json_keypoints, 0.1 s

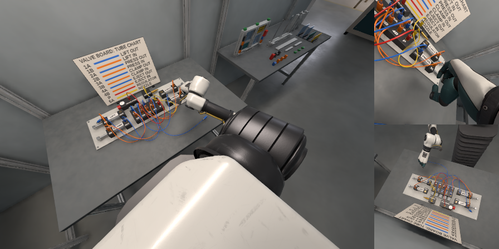R 390 -416 133, 1 -24 -97, 99 -15 4, 9, tips 18 29 106, 18 64 107, 7 43 74, -10 40 66, -21 39 59. Base. Head -45 60. Camera 38 -52 695, 35 -35 -87, -71 -71 0
{"arm": {"points": [389.0, -387.4, 249.4, 375.5, -413.5, 132.1, 404.4, -417.9, 133.4], "thumb": [17.9, 29.4, 106.1], "index": [17.6, 64.4, 107.4], "middle": [6.6, 43.1, 74.1], "ring": [-10.1, 39.9, 66.0], "little": [-20.9, 38.6, 59.0]}, "base": [0.0, 0.0, 0.000], "head": [-0.784, 1.047]}

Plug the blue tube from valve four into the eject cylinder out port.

{"arm": {"points": [338.4, -383.1, 224.5, 323.8, -429.7, 113.9, 353.4, -431.9, 114.9], "thumb": [17.9, 29.5, 105.8], "index": [17.4, 64.3, 107.3], "middle": [6.6, 43.2, 74.3], "ring": [-10.2, 39.9, 66.1], "little": [-20.5, 38.7, 59.1]}, "base": [0.1, 0.0, 0.000]}
